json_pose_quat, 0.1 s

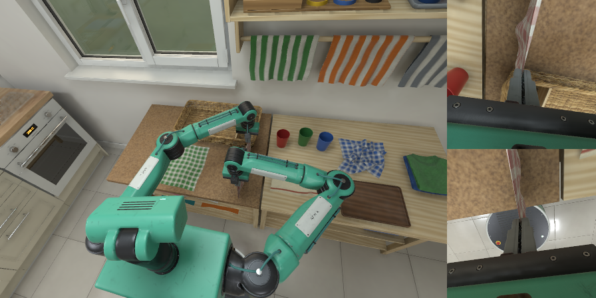R 434 -113 169, 0 0 -100, 0 -100 0, 2. L 692 -120 168, 0 0 -100, 0 100 0, 2. Base. Camera 19 -242 1038, 55 22 -80, 23 -97 -11
{"right": {"position": [0.434, -0.113, 0.169], "rotation": [0.001, -1.000, 0.002, -0.002], "gripper": 0.002}, "left": {"position": [0.692, -0.120, 0.168], "rotation": [0.000, 0.002, 1.000, -0.001], "gripper": 0.002}, "base": [0.000, 0.000, 0.000]}

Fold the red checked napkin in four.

{"right": {"position": [0.433, -0.113, 0.169], "rotation": [0.001, -1.000, 0.001, -0.001], "gripper": 0.003}, "left": {"position": [0.693, -0.120, 0.168], "rotation": [0.001, 0.002, 1.000, -0.002], "gripper": 0.003}}
